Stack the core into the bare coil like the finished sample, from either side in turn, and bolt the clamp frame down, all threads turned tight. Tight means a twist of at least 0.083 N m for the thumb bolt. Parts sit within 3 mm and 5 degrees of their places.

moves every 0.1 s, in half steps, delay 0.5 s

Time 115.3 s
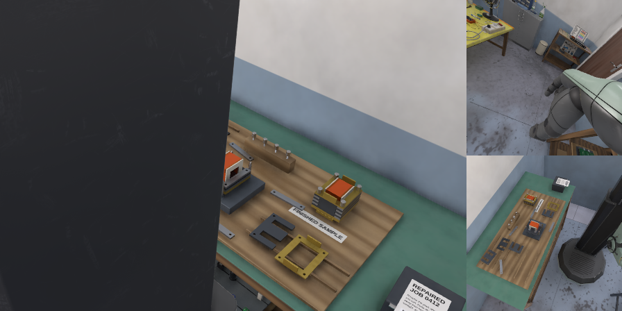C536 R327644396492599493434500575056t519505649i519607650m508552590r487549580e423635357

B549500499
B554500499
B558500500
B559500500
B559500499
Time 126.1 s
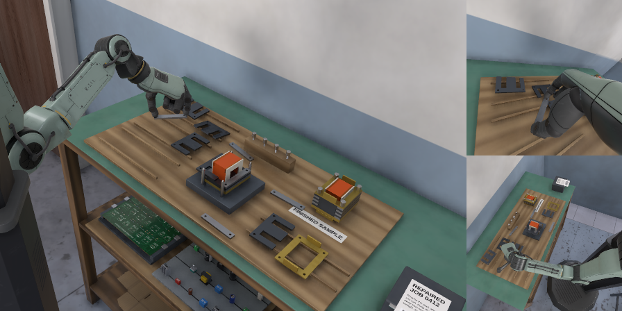C536 R472663521504597522599493513047t519511649i519600650m508554576r486552567e401635430

R549492422494466502500
R551492422494466502500
R554492419494464502500
R552494424494464500500
R538496442496474499500
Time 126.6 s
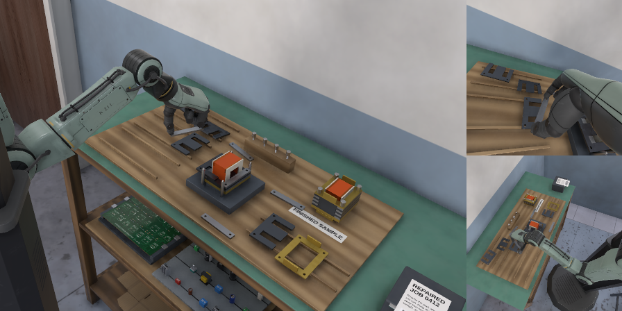C536 R485661500495598520589496544047t519511649i519600650m508554576r486552567e400636421

R522498465496484501500
R508500485
R503500497
hold
hold
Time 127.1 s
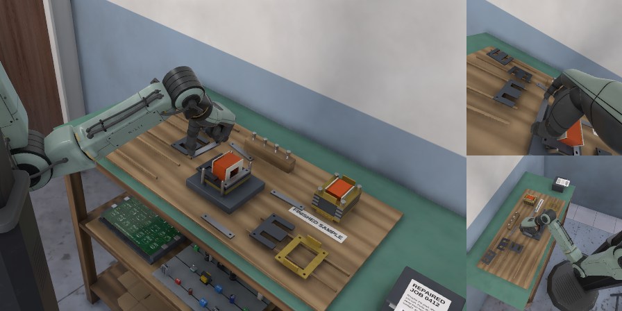C536 R498659478489599513570499572047t519511649i519600650m508554576r486552567e410635421

R507508494
R513516488
R517516485
R517512487
R512508491
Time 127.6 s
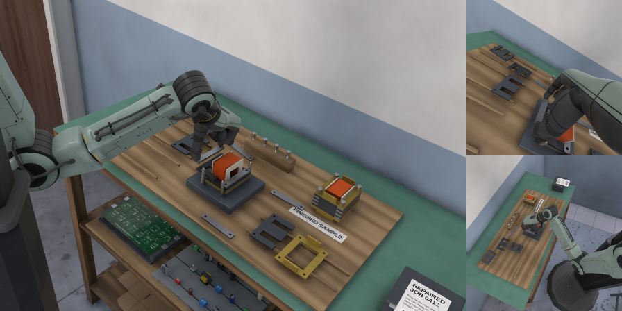C536 R500659475488599511566500575047t519511649i519600650m508554576r486552567e414635421

R507504494
hold
hold
hold
Rt503528497i503474497m500500501r500500501
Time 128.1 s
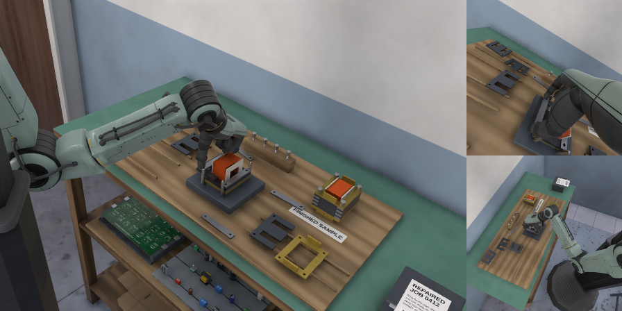C536 R504663472488599511566500575047t519511649i519600650m508554576r486552567e415634420

R500502500t501515499i501488499m500499506r501498505
Rt500499500i500503500m500501509r501499506
Rt499494500i499508500m500499511r501497509
R501500502t499493500i499510500m500499508r500498508
Rt500493499i500509499m500499505
Rt499495499
R498500501496500495500i501500500
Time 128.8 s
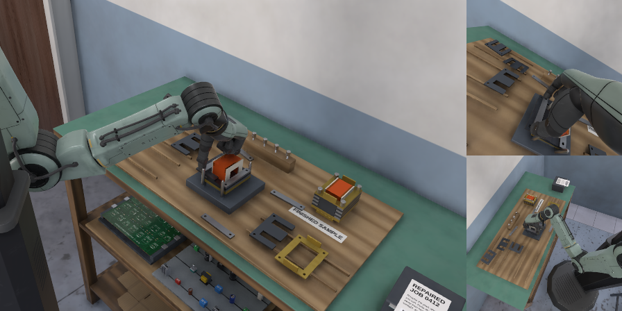C536 R504663471488599511566500575047t520510649i520599650m508554577r486551569e416634420

R496498501491500488500i500498501
R495496504485500483500
R493494506483500482500
R489494511485498481500t499500500
R486496518488498485500t500502501
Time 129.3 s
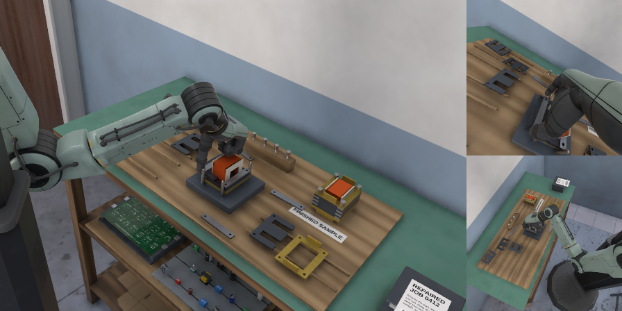C536 R505663471488599511567500575058t520504648i519610649m508553589r487548579e416634420

R483502530493500491500
R486506539497500497500
R500516544
R516522543
R527520532
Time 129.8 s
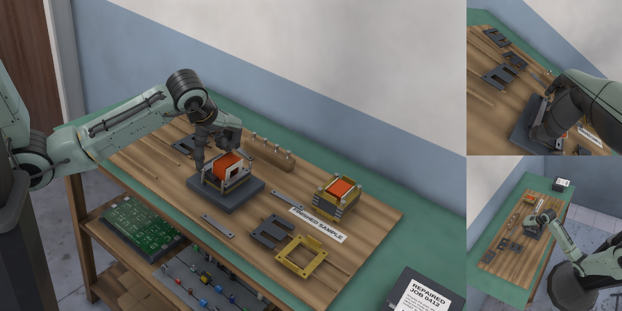C536 R504662472502600498566500575059t519502648i519608650m508553590r487548579e410635421

R530514517
R527506501
R522502490
R519500485t500501499
R517500485
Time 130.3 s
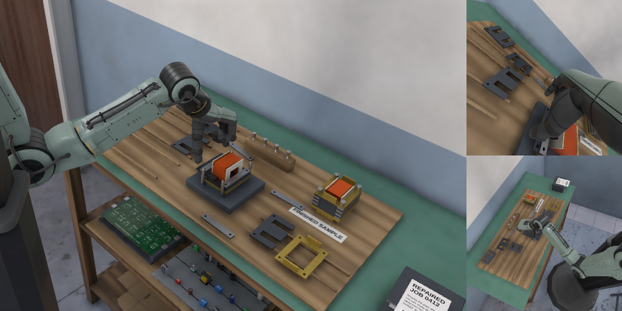C536 R503665483506600494566501575057t519504649i519608650m508553590r487548579e411635423

R513500488
R510500491t499500500
R507500494
R505500496t498500500
Rt497500500
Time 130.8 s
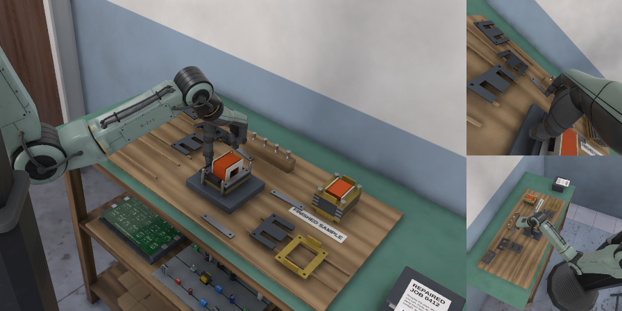C536 R510667483506600494566500575057t520504649i519608650m508553590r487548579e415634425

Rt496500500
R501500498t495500500
Rt494500500
Rt496503500i500501500
R495492504t497504500i500497500
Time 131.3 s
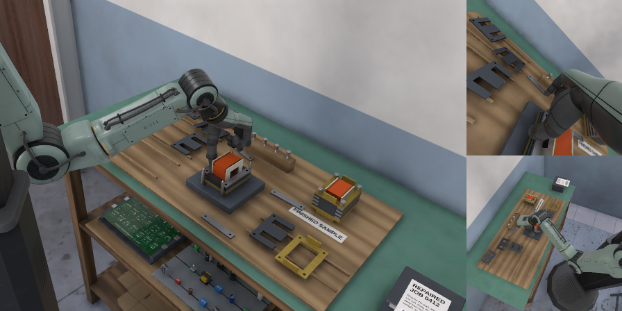C536 R512667481506600494566500575057t522504649i519608650m508553590r487548579e417634425

R488482509500500500500
R483470521503506503500
R478464535508516506500t500502500i500501500
R474474551514532513500t500507500i500495500m500500498r500500499
R470490566519544518500t500499500i500499500m500499500r500500501
R472502570523548516500t500503500i500497500r500501500
R472508566525548514500t500496500i500501500m500500501r500500501
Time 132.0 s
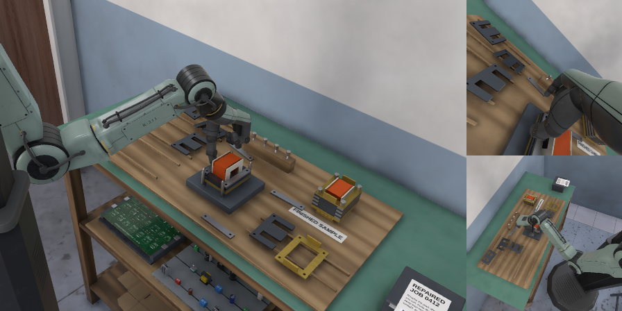C536 R511665482506600494567500574052t519508649i520605650m508553590r487548579e416634425

R472510564526548512500
R471510562527546509500
R471510562527546507500
R472510557526544503500
R474510555525542501500
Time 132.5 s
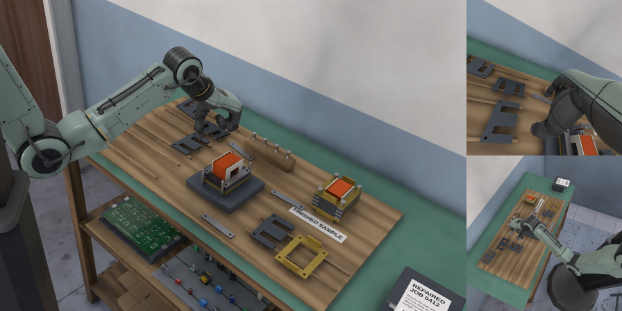C536 R503661499494599512589500545048t519511649i520603650m508552589r487549579e415633429

R472510555525542499500
R472510555524540497500
R471510554524538497500
R473510553522538496500
R473510553521538494500
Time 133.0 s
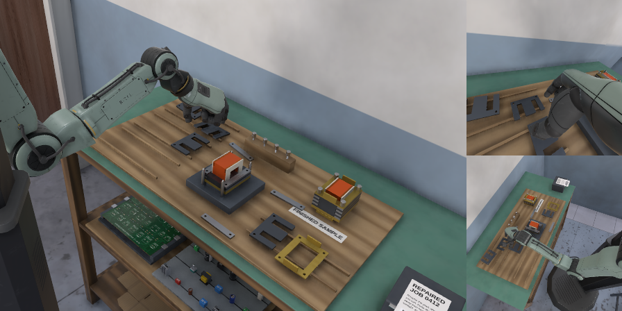C536 R496663517499593538600500503051t519508649i520604650m508552590r487548580e409634431

R474510555521538492500
R473510553520538490500
R472510555520538488500
R470512558520538488500
R475508552518534489500
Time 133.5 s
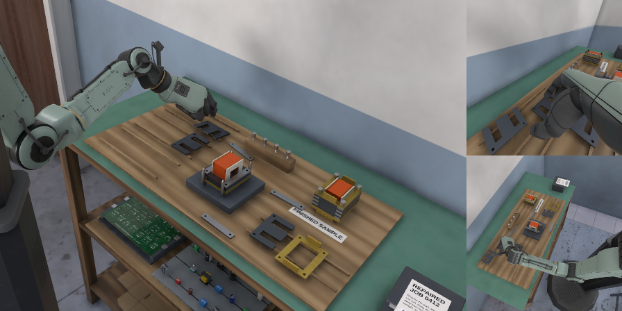C536 R489666533519582554594501465051t519508649i520604650m508552590r487548580e406634435

R480506541512526491500
R488504524507516494500
R494500508504508499500
hold
hold
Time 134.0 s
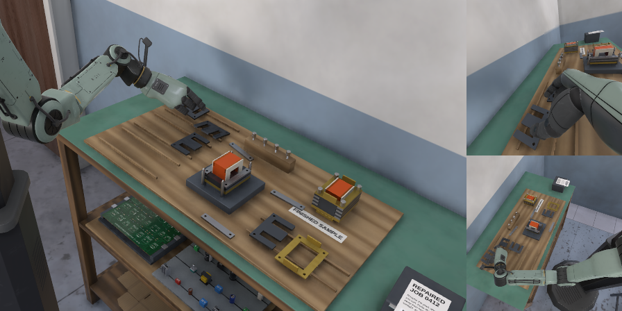C536 R483668549548567556575501434051t519508649i520604650m508552590r487548580e405629451

hold
R502514499
R501526498501498502500
R499532496
R499530496503498503500
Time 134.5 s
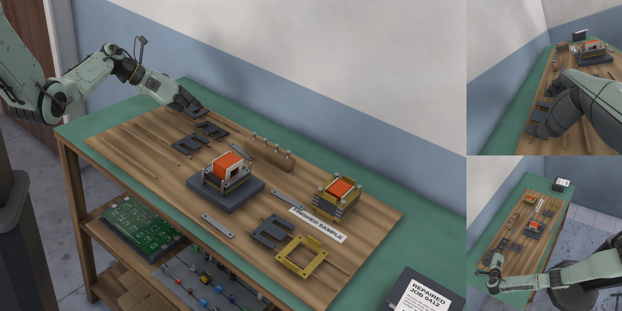C536 R481668553557563553567502426051t519508649i520604650m508552590r487548580e405625461

R499524498
R500518500
R501512502
R501508502
Ri499501499
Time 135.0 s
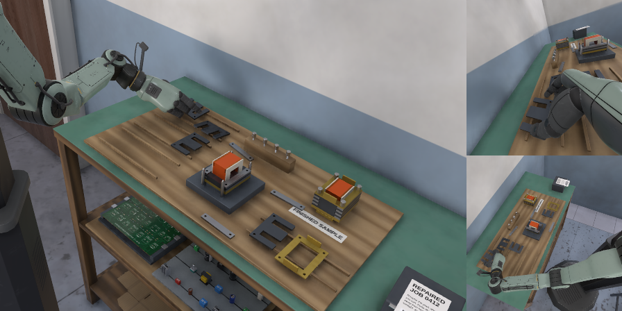C536 R481674553556563554568503427051t519508649i520604650m508552590r487548580e405625461

hold
hold
hold
Rt500502500i499497500
Rt500505500i500493501
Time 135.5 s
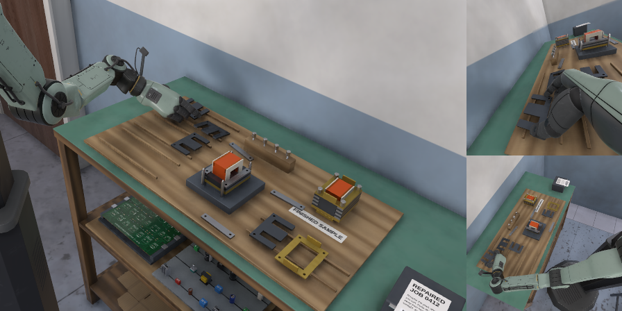C536 R481677553555563555568504427051t520508649i520604650m508552590r487548580e405625461

Rt500508500
Rt499505500
Rt500499500i499496500
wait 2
Ri499496500
hold
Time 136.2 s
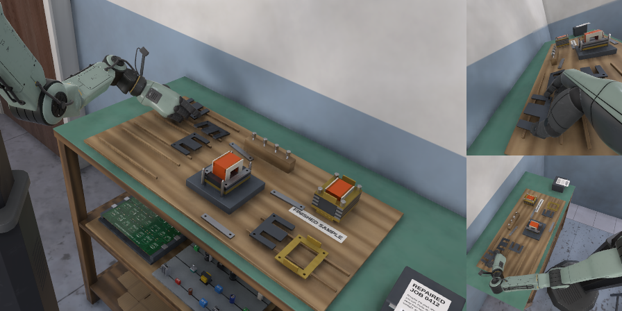C536 R481677553555563555568504427048t520510649i520602650m508552590r487548580e405625461

Ri499496500
hold
Ri499496500
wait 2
Rt500506500i500495500r500500499
Rt500517499i500484499m500500497r500500497
Rt501528497i502474496m500499496r500500496
Rt501530496i502471495m500500496r500500496
Rm500500496r500500496
Rm500500496r500500497
Rm500500496r500500497
Rm500500496r500501497
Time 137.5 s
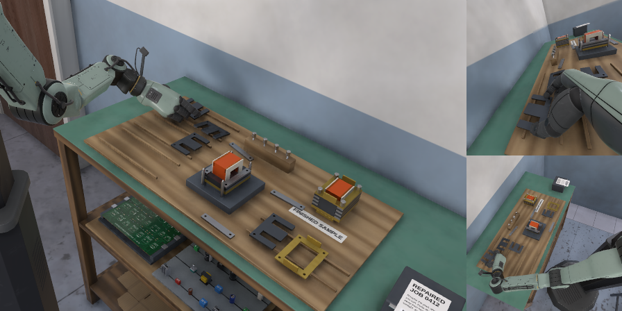C536 R481677553556563555568503427047t520511649i520600650m508553588r487548578e405625461

hold
Rm500500496r500501497
R501504502
R501502502
R501496502m500502498r500502498
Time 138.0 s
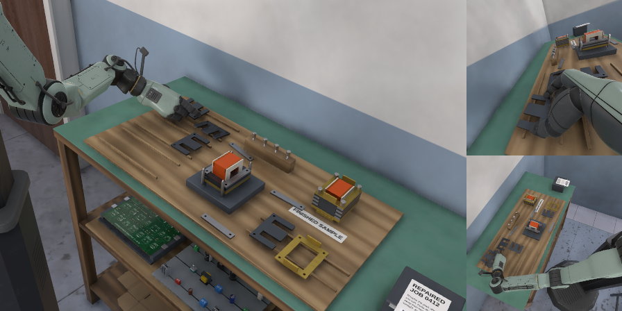C536 R481677553555563555568504427046t520511649i521600650m508552581r487548572e405625461

R500488500
R500474500
R501462496500498500500
R509454481500492500500
R519450464500484500500
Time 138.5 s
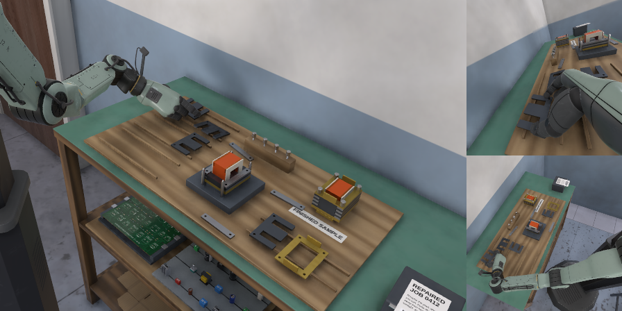C536 R481677553555563555568504427046t520511649i520600650m508552577r487550569e405625461

R528460445498476501500
R537472430498472501500
R541478422499468498500
R541480422499466498500
R540482420499466498500
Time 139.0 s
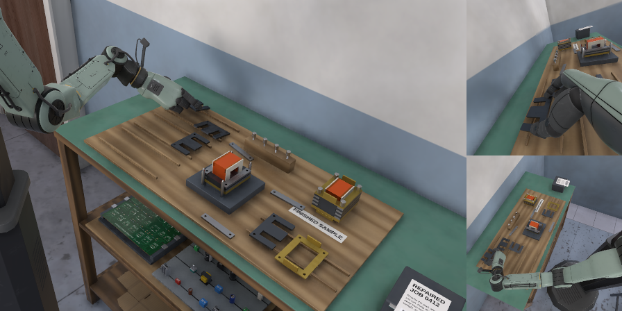C536 R482668550552564557571504430047t519511649i520599650m508554575r487551567e405627457

R538482427499468498500
R534484435498472499500
R533486437498474499500
R533486439499474498500
R533486439499474498500
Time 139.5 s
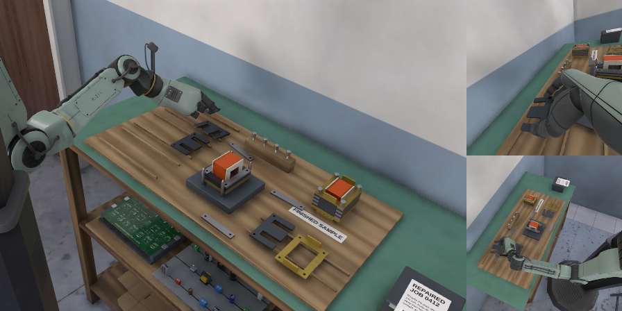C536 R492661531532565568589504454047t519511649i520599650m508554575r487551567e402635432

R532486442498476499500
R531488440498476499500
R533486439498474499500
R534484437498472501500
R539484431498468501500
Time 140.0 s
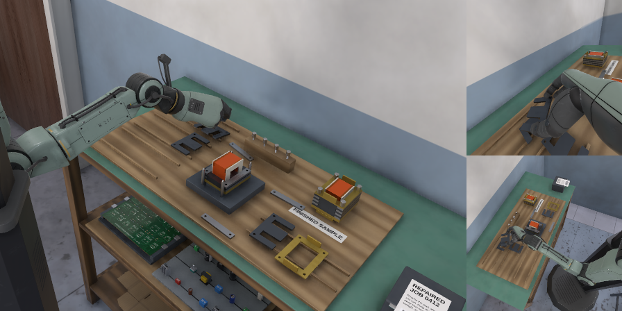C536 R500657513513566574598503481047t519511649i520599650m508554575r487551567e398637419

R543484424498464499500
R548482418498462499500
R550486411498460499500
R551490407498456499500
R550494410498456499500
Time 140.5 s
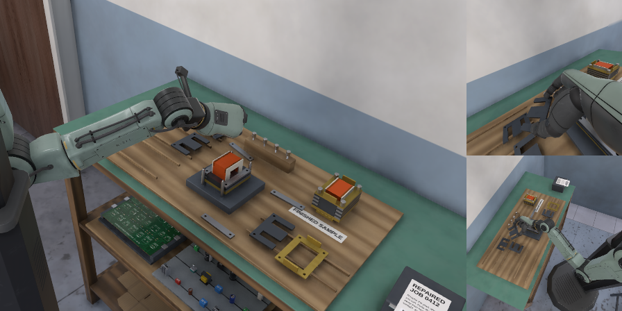C536 R509653495494568573600502506047t519511649i520599650m508554575r487551567e402636418

R549498414498460499500
R543502424498464499500
R539504429498468499500
R532514442498472499500
R525528454498478499500
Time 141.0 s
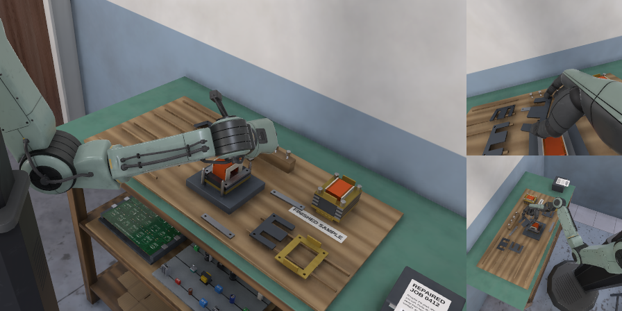C536 R521649470468569565590500544047t519511649i520599650m508554575r487551567e426631416

R519536464498484499500
R513536478498490499500
R504530491498496499500
R499516498
hold
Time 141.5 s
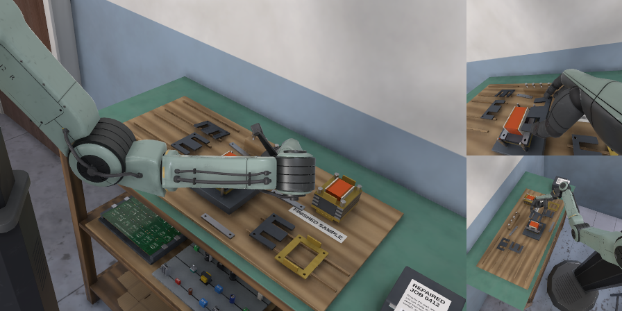C536 R531652450450570552572499570047t519511649i520599650m508554575r487551567e453617408

hold
R500504500506500507500
R500508500512500515500
R502506499512500513500
R502504499509500510500
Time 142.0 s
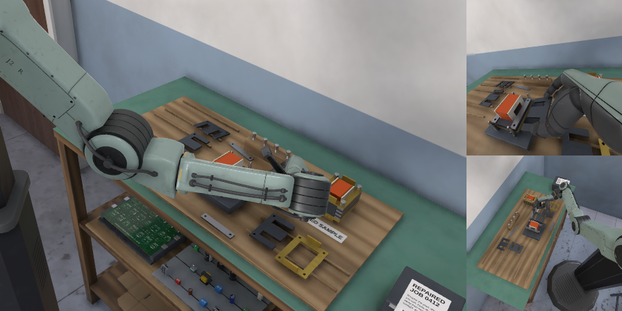C536 R533660446447571548567500574047t519511649i520599650m508554575r487551567e461611405

R500504500507500509500
R499504498506500507500
R499504498506500507500
R502502499506500507500
R500502500504500505500e547432491
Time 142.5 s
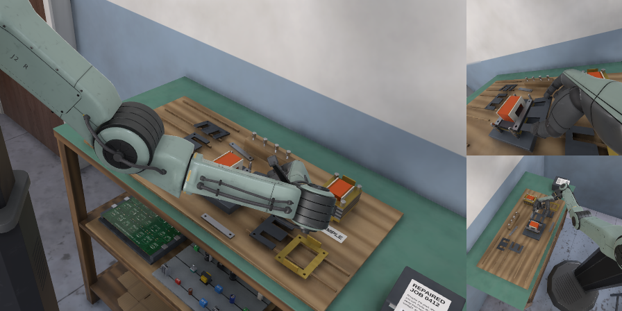C536 R532661446442562553567500574047t519511649i520599650m508554575r487551567e466606404

R498500499501500504500e529456494
R496498499
R498498501500500500500
hold
hold
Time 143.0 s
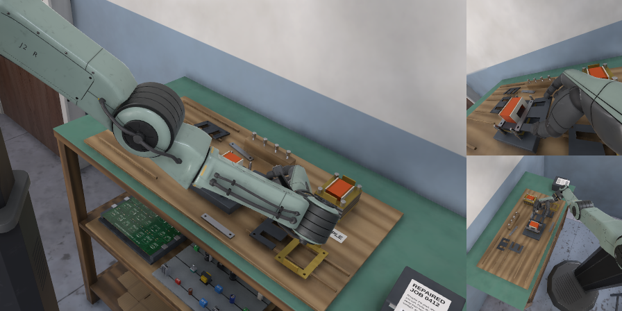C536 R532662446438554556567500574047t519511649i520599650m508554575r487551567e475595402

hold
Re508488498
Re516476498
Re518476497
Re516480498
Re512488497
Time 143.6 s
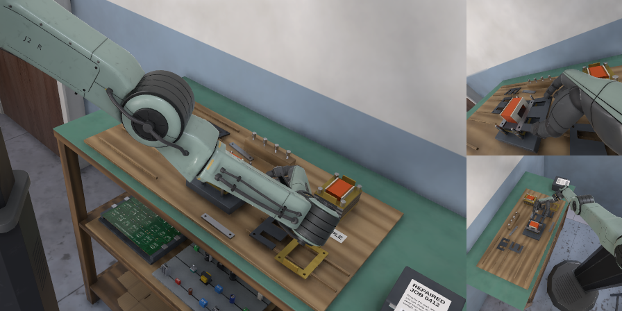C536 R532662447437553557567500575047t519511649i520599650m508554575r487551567e479589401

Re504500499
R499500498e502504499
Re502504499
R500498500e502502499
Re502500499
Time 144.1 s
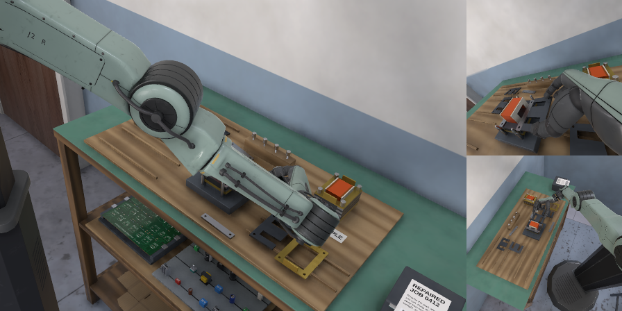C536 R532662447437553557567500574047t519511649i520599650m508554575r487551567e482584400

Re502500499
Re502500499
Re500504500
Re500504500
hold
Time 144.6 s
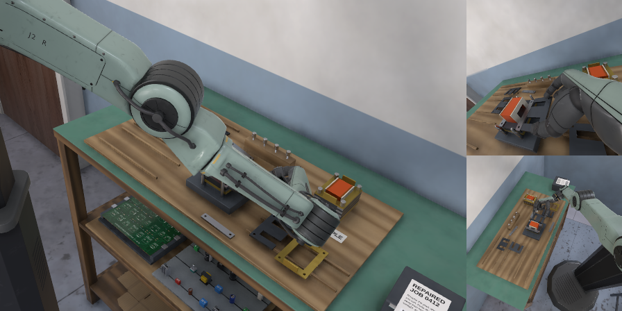C536 R532662446437553557567500574047t519511649i520599650m508554575r487551567e482584400

hold
R502498499
hold
R502500499
R502500501
Re480534503
R500496500502500499500e476540503
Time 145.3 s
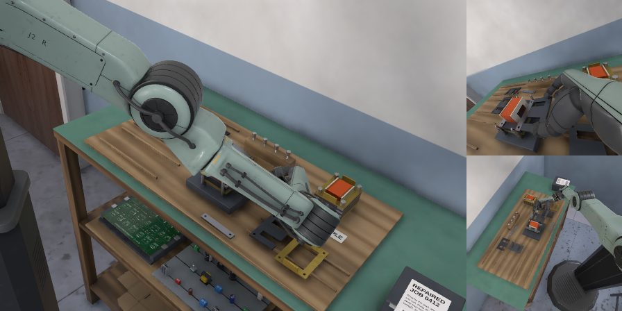C536 R532662446437553557567500575047t519511649i520599650m508554575r487551567e482584400

R496498501e476538503
R496496501
R494496502
hold
R496498499
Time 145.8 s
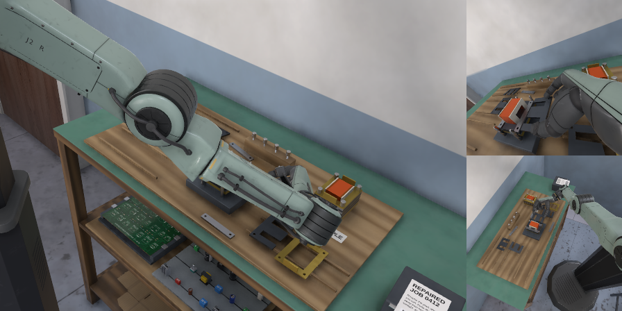C536 R533662447437553556567500575047t519511649i520599650m508554575r487551567e479590401

R498496499
hold
hold
R495500505501500502500
R490502509
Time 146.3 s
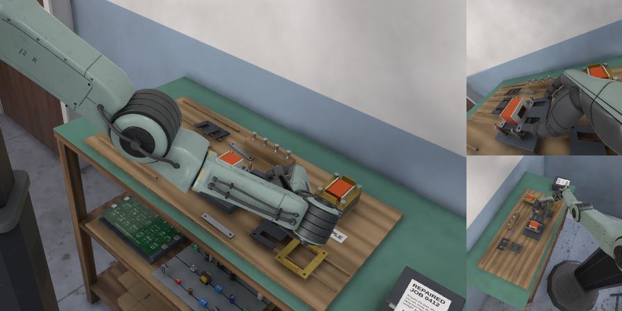C536 R532661447437553557567500574047t519511649i520599650m508554575r487551567e473598402

R485504512501498504500
R481502515504498505500
R481504515506500507500
R481506515508500508500
R481506515508500508500
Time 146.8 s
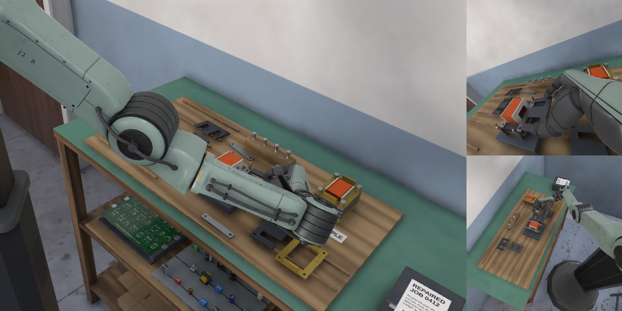C536 R531661447437553557567500574047t519511649i520599650m508554575r487551567e472600402

R483506513506500507500
R487506512504500507500
R488506509504500505500
R493504504
R497502503
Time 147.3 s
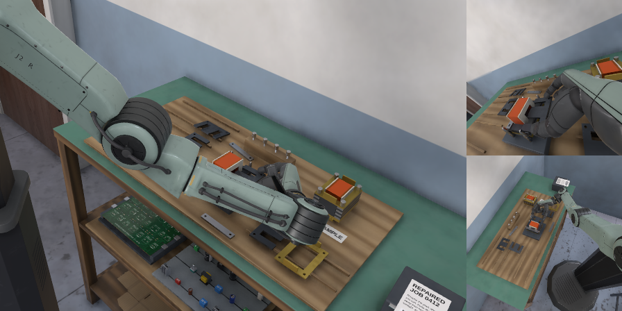C536 R527662451434548558566500575047t519511649i520599650m508554575r487551567e469603404

hold
R498500501
hold
hold
Rt503529496
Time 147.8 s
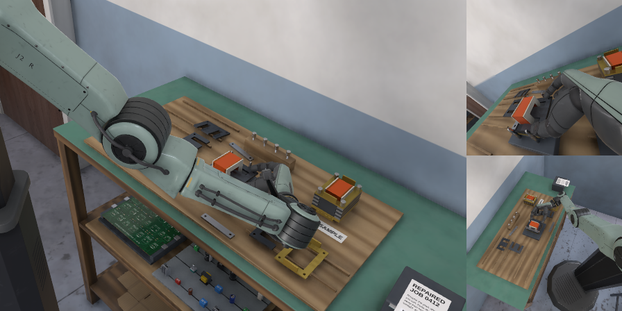C536 R523664454432541560566500575047t519511649i520599650m508554575r487551567e469604405

R499502498t502521498i502480498m500499503r500499503
Rt501506500i501496500m500499507r500499506
Rt500495500i500507500m500497510r500497511
Rt499493500i499509500m500499510
Rt499492499i499510499m500500507r500499506
Rt499494499i499506499m500501504
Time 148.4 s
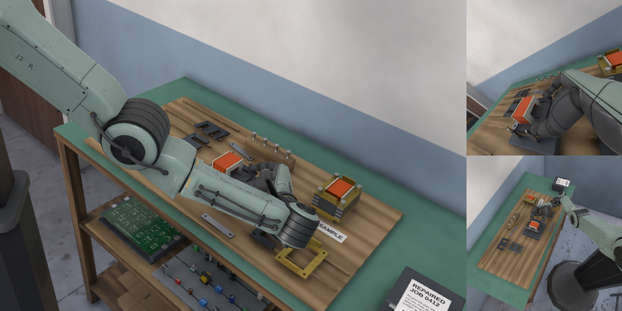C536 R523664455432541560566500575047t519511649i520599650m508554575r487551567e468605405

Ri500501499
R502496499499500498500t499498500i500499500
R505494496496500495500t499501500i500498500
R509492495489500489500t500502500
R513492496485500481500
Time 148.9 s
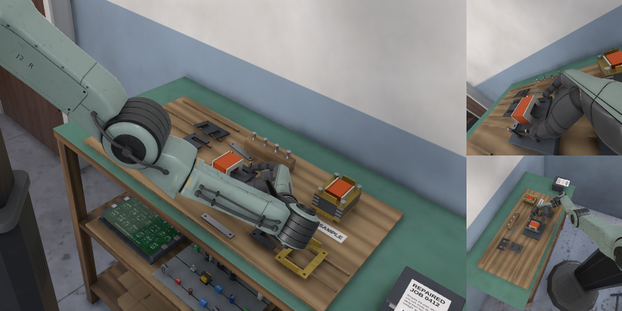C536 R523664454432541560566500575056t520505649i519608650m508552588r487548579e469604405

R516492498481500476500t500502500
R518494499476500471500
R520498505470500467500
R523502516467500461500
R523506529467500461500
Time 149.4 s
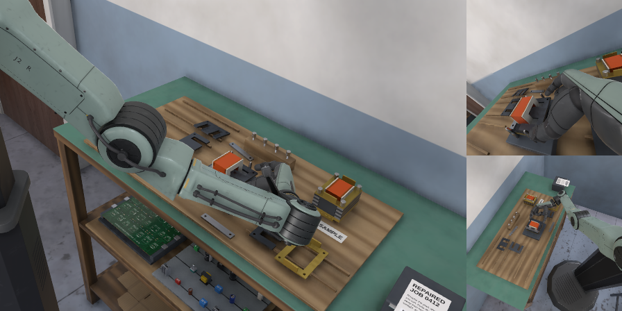C536 R524664453434547558566501575059t519503648i519608650m508553590r487549580e465608405

R516508537472500466500
R508506535479500475500
R499504525488500487500
R492502517496500493500
R492500508
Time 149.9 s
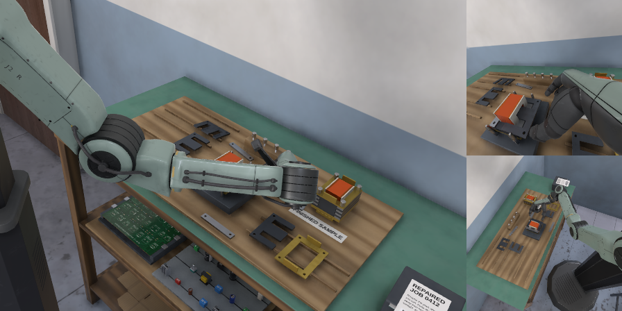C536 R531664454452577542566501575057t519504648i519608649m508553590r487549580e455617410

R493500504t501500501
hold
hold
hold
hold
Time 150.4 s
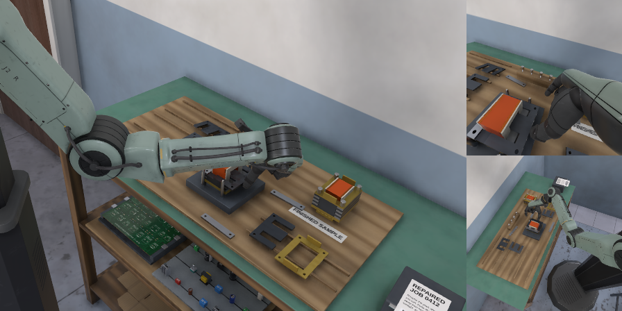C536 R533666461469591527567501575057t519504648i519608649m508553590r487549580e448622417

R502484499497500497500i500496501
R506468498494504493500t500503500
R504450505491514490500i500497500
R496438516489524489500
R488446532489540491500t500501500i500499500
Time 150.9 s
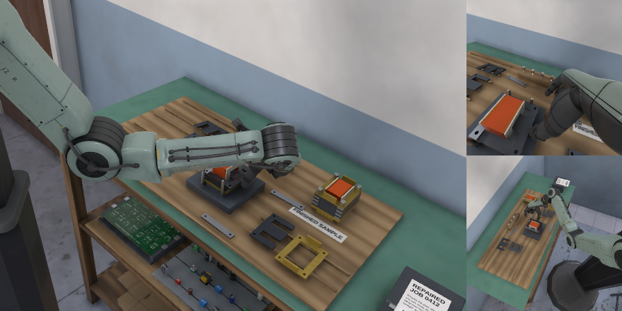C536 R532666461469591527566500575057t519504649i519608649m508553590r487549580e448623417

R484466546493554496500t501507500i501493500m500500497r500500498
R481484551493558498500t500501500i500501500m499500500r500499500
R481496553493558498500i500502500m500500501r500500501
R483504552493560498500r500500501
R483510550493560498500
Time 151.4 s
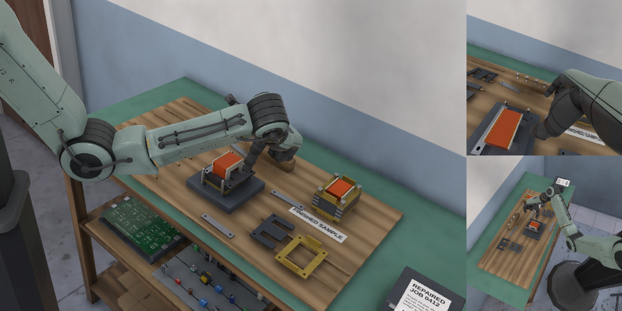C536 R533654463480595523577500564052t519507649i519604650m508553590r487549580e444625419

R483516550494558500500
R481526553494558500500
R484532554492558500500
R483536552492558502500
R483538552494558502500
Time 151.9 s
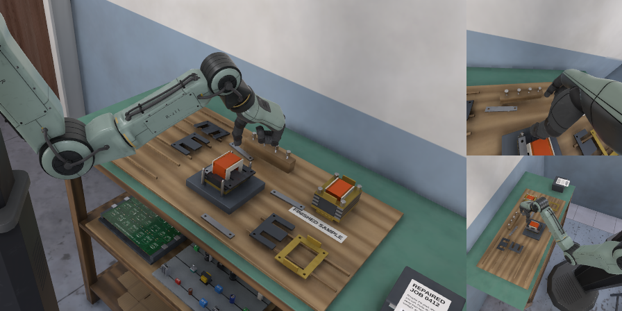C536 R529652477496597524599501512051t519508649i519604650m508553590r487548580e429631427

R485538552494558502500
R487536549495556504500
R487530543495546504500
R490522530497534503500
R494512516499520502500
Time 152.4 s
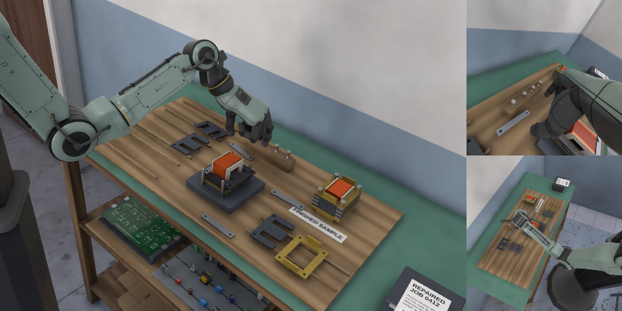C536 R525660491507598517590501457051t519508649i519604650m508553590r487548580e426630439

R498504507
R498500501500502500500
hold
R500500500
R502506501
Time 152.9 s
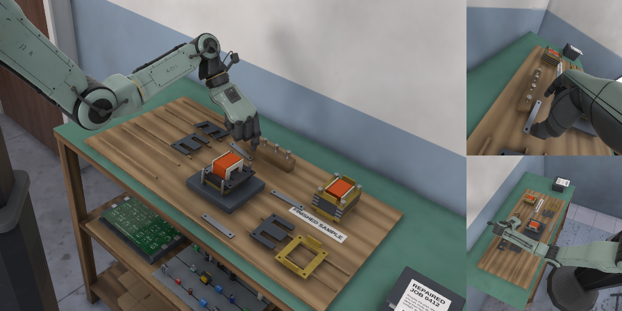C536 R522668502511599509563500423051t519508649i519604650m508553590r487548580e433621456

R502518499501500502500
R499528498
R500532500
R500530500
R500522500
